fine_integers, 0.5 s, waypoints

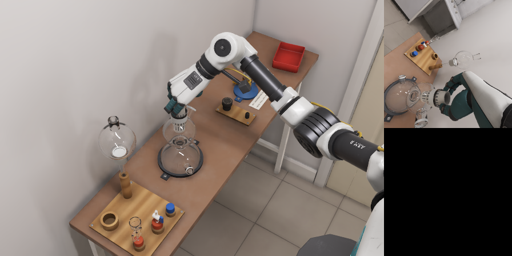R 603 -330 1016, 43 -12 -89, 23 97 -1, 27, tips 16 24 124, 24 67 125, 6 66 125, -10 43 56, -22 42 51. Base. Camera 136 396 1872, 34 -58 -74, -86 -50 0
60253,-33039,101618,3080,26633,-914,2701,1567,2444,12425,2396,6666,12534,637,6623,12501,-1050,4292,5574,-2199,4162,5082,0,0,0

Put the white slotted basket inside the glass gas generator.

59909,-32896,102645,3080,26633,-918,4950,1566,1471,12438,2413,7940,12551,639,7895,12533,-950,3992,5875,-2099,3862,5382,-2,7,1
